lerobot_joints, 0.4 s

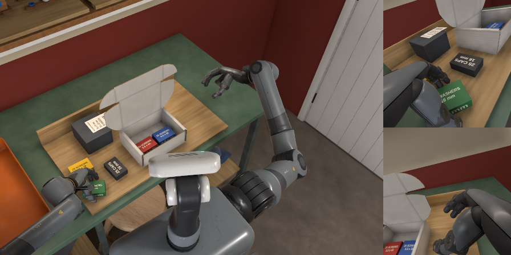R joints 8 58 25 86 96 -76 17, 559 -492 210, 12 76 -64, 99 -17 -1, 59, tips 17 9 124, 27 85 125, 6 85 125, -13 40 67. L joints 46 62 -72 120 41 -38 64, 513 42 32, -14 -31 -94, -91 41 0, 71, tips 16 -3 123, 28 -91 125, 6 -90 124, -13 -40 67. Torso joints 673. Base. Camera -198 208 1167, 50 -41 -76, -58 -81 6
{"right_j1.pos": 8.0, "right_j2.pos": 57.9, "right_j3.pos": 25.2, "right_j4.pos": 85.9, "right_j5.pos": 95.6, "right_j6.pos": -76.0, "right_j7.pos": 16.8, "right_grip.pos": 62, "right_thumb_x.pos": 16.9, "right_thumb_y.pos": 8.9, "right_thumb_z.pos": 123.7, "right_index_x.pos": 27.0, "right_index_y.pos": 84.7, "right_index_z.pos": 124.8, "right_middle_x.pos": 5.6, "right_middle_y.pos": 84.6, "right_middle_z.pos": 124.7, "right_ring_x.pos": -13.1, "right_ring_y.pos": 40.3, "right_ring_z.pos": 66.6, "left_j1.pos": 45.8, "left_j2.pos": 61.7, "left_j3.pos": -71.8, "left_j4.pos": 119.8, "left_j5.pos": 41.1, "left_j6.pos": -38.3, "left_j7.pos": 63.6, "left_grip.pos": 74, "left_thumb_x.pos": 16.3, "left_thumb_y.pos": -2.8, "left_thumb_z.pos": 123.5, "left_index_x.pos": 27.6, "left_index_y.pos": -90.6, "left_index_z.pos": 124.9, "left_middle_x.pos": 5.6, "left_middle_y.pos": -90.2, "left_middle_z.pos": 124.4, "left_ring_x.pos": -13.1, "left_ring_y.pos": -40.4, "left_ring_z.pos": 66.7, "t1.pos": 673.0, "forward.pos": 0.0, "left.pos": 0.0, "turn_left.pos": 0.0}

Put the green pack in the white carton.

{"right_j1.pos": 8.1, "right_j2.pos": 57.9, "right_j3.pos": 25.1, "right_j4.pos": 85.8, "right_j5.pos": 95.6, "right_j6.pos": -76.0, "right_j7.pos": 16.8, "right_grip.pos": 62, "right_thumb_x.pos": 16.9, "right_thumb_y.pos": 8.2, "right_thumb_z.pos": 123.7, "right_index_x.pos": 27.5, "right_index_y.pos": 85.0, "right_index_z.pos": 124.8, "right_middle_x.pos": 5.6, "right_middle_y.pos": 85.3, "right_middle_z.pos": 124.8, "right_ring_x.pos": -13.2, "right_ring_y.pos": 40.3, "right_ring_z.pos": 66.7, "left_j1.pos": 45.7, "left_j2.pos": 61.6, "left_j3.pos": -71.9, "left_j4.pos": 119.5, "left_j5.pos": 41.1, "left_j6.pos": -38.3, "left_j7.pos": 63.6, "left_grip.pos": 67, "left_thumb_x.pos": 16.3, "left_thumb_y.pos": -8.8, "left_thumb_z.pos": 123.5, "left_index_x.pos": 27.1, "left_index_y.pos": -86.1, "left_index_z.pos": 124.9, "left_middle_x.pos": 5.6, "left_middle_y.pos": -84.8, "left_middle_z.pos": 124.3, "left_ring_x.pos": -13.1, "left_ring_y.pos": -40.2, "left_ring_z.pos": 66.6, "t1.pos": 672.8, "forward.pos": 0.0, "left.pos": 0.0, "turn_left.pos": 0.0}
